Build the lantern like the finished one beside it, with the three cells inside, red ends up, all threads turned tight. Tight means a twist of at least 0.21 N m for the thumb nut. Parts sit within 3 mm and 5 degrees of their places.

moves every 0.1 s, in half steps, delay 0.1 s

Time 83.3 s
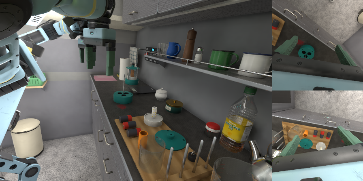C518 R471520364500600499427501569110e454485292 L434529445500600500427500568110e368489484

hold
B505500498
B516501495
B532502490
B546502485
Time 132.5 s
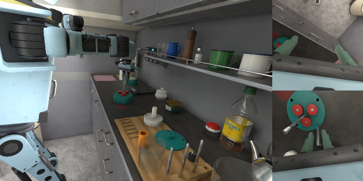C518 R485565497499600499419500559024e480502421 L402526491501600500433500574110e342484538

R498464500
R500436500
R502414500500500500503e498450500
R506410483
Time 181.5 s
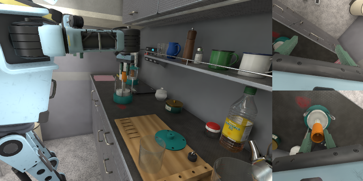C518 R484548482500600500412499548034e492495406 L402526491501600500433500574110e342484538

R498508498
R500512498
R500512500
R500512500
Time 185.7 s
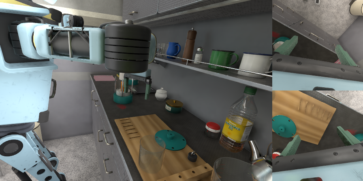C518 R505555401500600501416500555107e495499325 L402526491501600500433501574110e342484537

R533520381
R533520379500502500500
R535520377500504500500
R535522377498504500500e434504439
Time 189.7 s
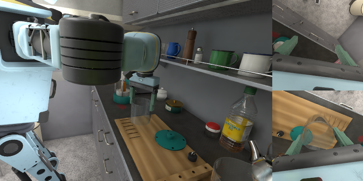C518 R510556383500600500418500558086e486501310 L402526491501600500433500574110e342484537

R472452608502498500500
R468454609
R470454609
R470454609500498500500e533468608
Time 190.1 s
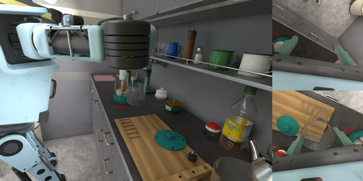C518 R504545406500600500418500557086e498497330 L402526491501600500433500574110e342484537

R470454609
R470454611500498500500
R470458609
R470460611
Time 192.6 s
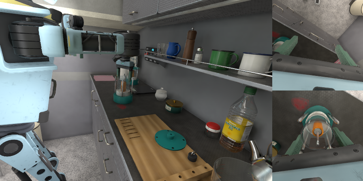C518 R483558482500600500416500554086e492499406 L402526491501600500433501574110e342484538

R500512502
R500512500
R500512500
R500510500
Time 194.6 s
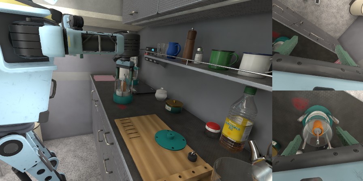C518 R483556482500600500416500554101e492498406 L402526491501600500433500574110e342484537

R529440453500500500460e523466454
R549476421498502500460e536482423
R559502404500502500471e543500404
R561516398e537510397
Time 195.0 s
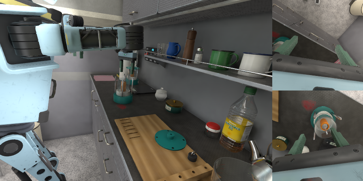C518 R489543473500600500416500554067e496492397 L402526491501600500433501574110e342484538

R562522396500502502500e531514397
R563520398e521512396
R564526396498502500500e515514399
R563522398e507512400
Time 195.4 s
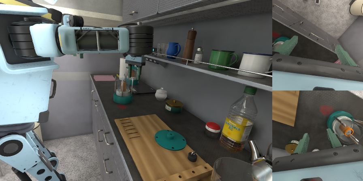C518 R502547451499600501417499555052e503494374 L402527491501600500433501574110e342484538

R559530400e502516406
R561534400500502500500e496516407
R559540402
R559540402500502500500
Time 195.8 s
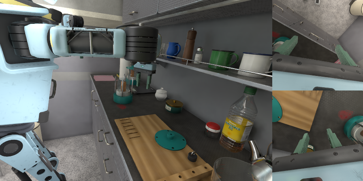C518 R515553429500600501417500556052e504497353 L402527491501600500433501574110e342484538

R559546404
R559548404500502500500
R559550406
R559550406498502500500e481508450
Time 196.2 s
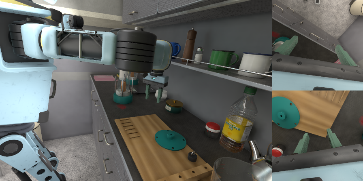C518 R528563408499600501418499557052e500502337 L402526491501600500433501574110e342484538

R559552406498502500500e482506458
R556548408
R551546415500502500500
R542544432
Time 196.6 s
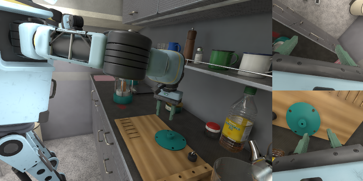C518 R540574388499600501419499558052e496504327 L402526491501600500433501574110e342484537

R524540460
R510530485
R502518498
R500506500
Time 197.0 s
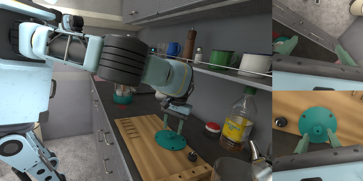C518 R546582378499600501419499559052e495506325 L402526491501600500433501574110e342484538

hold
hold
hold
R500516502
R500530502
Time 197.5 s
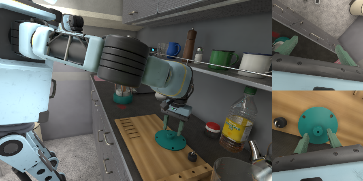C518 R546583378499600501419499559052e495506325 L402526491501600500433500574110e342484537

R500532502
R500522500
R500514500
R500508500
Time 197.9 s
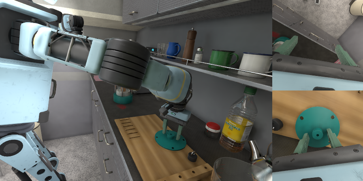C518 R546589379499600501419499559052e496508326 L402526491501600500433500574110e342484537

R500504502
hold
hold
R500500500500500500460
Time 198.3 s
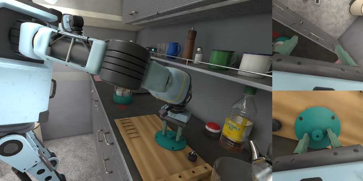C518 R546590379499600501419499559052e496509327 L402526491501600500433500574110e342484537

R500500500500500500460
R500500500500500500460
R500500500500500500463
hold
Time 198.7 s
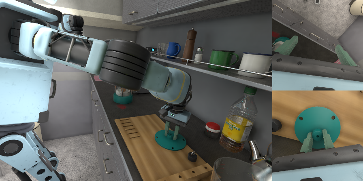C518 R546590379499600501419499559029e496509327 L402526491501600500433500574110e342484537

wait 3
R498478504
R493456513
R477444542e504480504
R458446570e510482517
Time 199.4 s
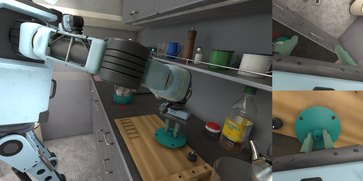C518 R545585380499600501419499559028e496507326 L403526491501600500433500574110e342484537

R446446589e513486528
R442448592e516488536
R443442596e517484544
R441448594e520486555
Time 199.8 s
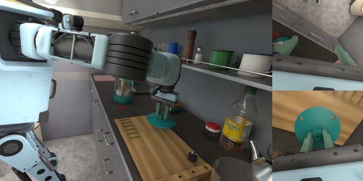C518 R535574397500600500419500559028e498504331 L402526491501600500433500574110e342484537

R443446596
R443448594
R443446594
R443444594
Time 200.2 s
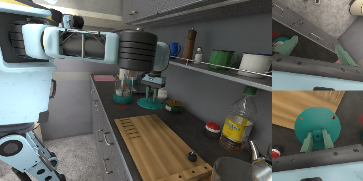C518 R523562417499600500419499559028e502501344 L402526491501600500433500574110e342484538

R441446594e509474581
R443446594e505470587
R443450594e498474588
R441450594e492476594
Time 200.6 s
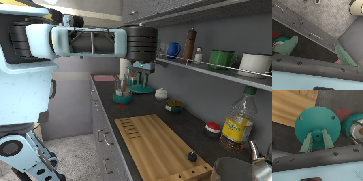C518 R511551438499600500419500559028e504496361 L402526491501600500433500574110e342484538

R441456596e485476597
R439462600e479478600
R439470602e473482604
R439476602e465486603
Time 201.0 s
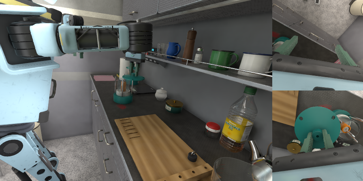C518 R498541458499600500419499559028e501491382 L402526491501600500433500574110e342484537

R441486596e459492596
R449492583e457494582
R466508555
R483520524
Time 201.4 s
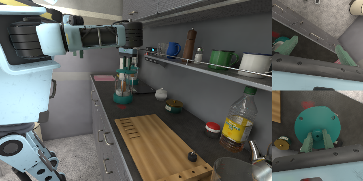C518 R486538479499600500419500559028e493489403 L402526491501600500433500574110e342484537

R495520508
R500506502
hold
R500500500
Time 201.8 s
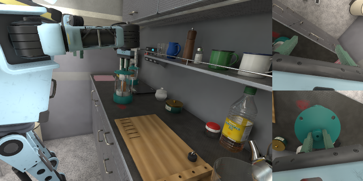C518 R484541482499600500419499559028e491490406 L403526491501600500433500574110e342484537

hold
hold
R502504498
R502508498
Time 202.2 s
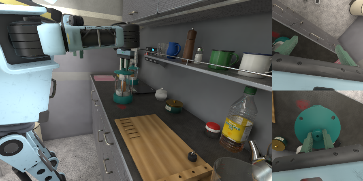C518 R484541482499600500419499559028e491490406 L402526491501600500433500574110e342484537

R500512500
R500514500
R500522500
R500528500
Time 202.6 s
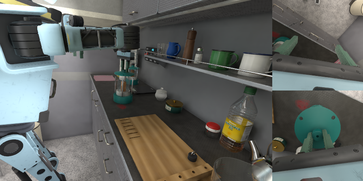C518 R484544482499600500419499559028e491492406 L402526491501600500433501574110e342484537

R498528500
R500522500
R500514498
R500506500
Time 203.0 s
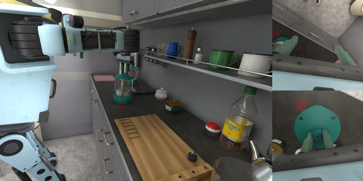C518 R484549482499600500419499559028e492495406 L402526491501600500433501574110e342484537

hold
hold
hold
R500508500
R500516498
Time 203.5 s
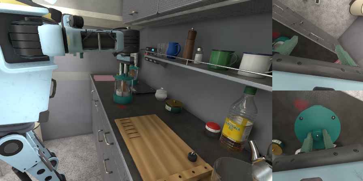C518 R484550482499600500419499559028e492495406 L402526491501600500433501574110e342484537

R500514498
R500506500
hold
hold
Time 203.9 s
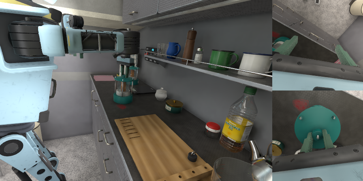C518 R484552482499600500419499559028e492497406 L402526491501600500433501574110e342484537

hold
hold
R500502500500500500518
hold
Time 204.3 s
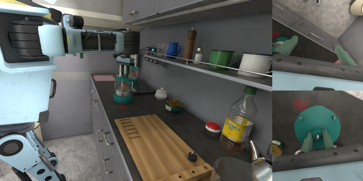C518 R484552482499600500419499559028e492497406 L402526491501600500433500574110e342484537

hold
hold
R500494500
R500476500
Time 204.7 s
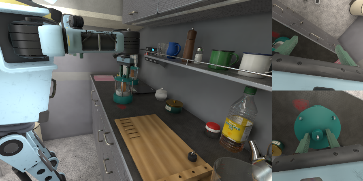C518 R484553482499600500419499559046e492497406 L402526491501600500433500574110e342484537

R502456496500500500508
R517454472e515470471
R537466442500502500500e530474443
R553492415500506500500
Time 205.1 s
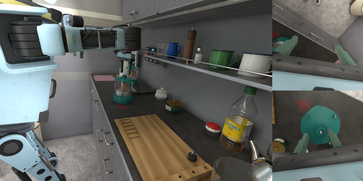C518 R486545478500600500419500559054e493493404 L402526491501600500433501574110e342484537

R561514400500506500500
R564528396498506500500
R561530398498506500500
R562530396500506500500e519510395
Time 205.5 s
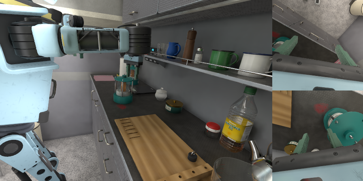C518 R499547457500600500422500562054e501494384 L403526491501600500433501574110e342484538

R562528396500506502500
R562526396500506500500
R562530396498506500500
R561530398498506500500
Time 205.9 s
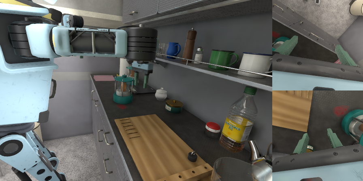C518 R512554435500600501425499566054e504497361 L402526491501600500433501574110e342484537

R561528398500506500500e487508412
R562528396500506500500e483506416
R562526396500506500500e480508423
R562530396498506500500e479510431
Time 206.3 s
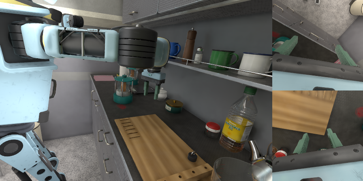C518 R525560412499600501428499569054e502499342 L402526491501600500433501574110e342484537

R563528398500506500500e478508439
R564528396500506500500
R562528396500508500500
R560530396498508500500
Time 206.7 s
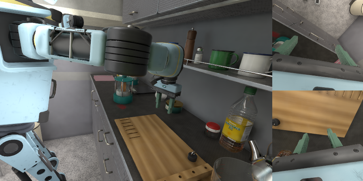C518 R538566390499600501431499573054e497501328 L402526491501600500433501574110e342484538

R561528398498506500500
R564528396500506498500
R564528396500506498500
R559528404498506500500
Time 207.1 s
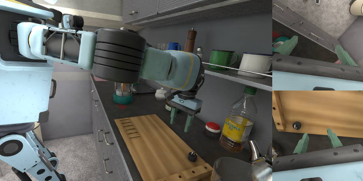C518 R552572368499600501435499576054e493503321 L402526491501600500433501574110e342484538

R551528417498504500500
R532530447
R515530475e505502509
R505520494
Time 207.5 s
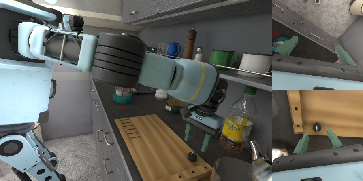C518 R560579353499600501437499577054e493505321 L402526491501600500433501574110e342484538

R502506498
R500504500500502500500
hold
hold
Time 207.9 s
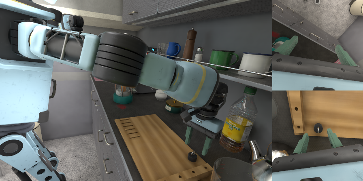C518 R561581352499600500437499578054e494505322 L402526491501600500433501574110e342484537

hold
R498526502
R498552502
R500558502
R502544502
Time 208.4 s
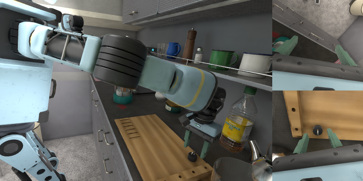C518 R561586353499600500437499578054e494507323 L402526491501600500433501574110e342484537

R500528502
R500512500
hold
R500500500
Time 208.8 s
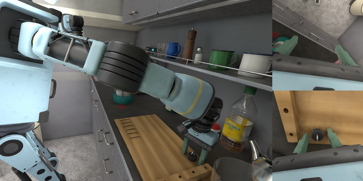C518 R561593353499600500437499578054e495510326 L402526491501600500433501574110e342484537

R500500500500500500460
R500500500500500500460
R500500500500500500460
R500500500500500500463
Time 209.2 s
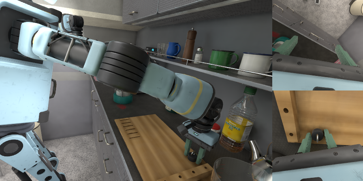C518 R561593353499600500437499578032e495510326 L402526491501600500433500574110e342484537

hold
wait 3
R496478504500498500500
R489458513500490500500
R467452541502466500500
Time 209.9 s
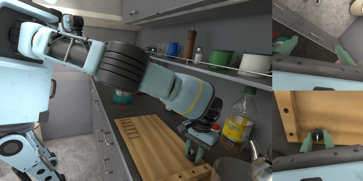C518 R561591353499600500437499578031e495509325 L402526491501600500433500574110e342484537

R443462566502442500500
R429464583500428500500
R424462590500422500500
R422462592500420502500e504486504
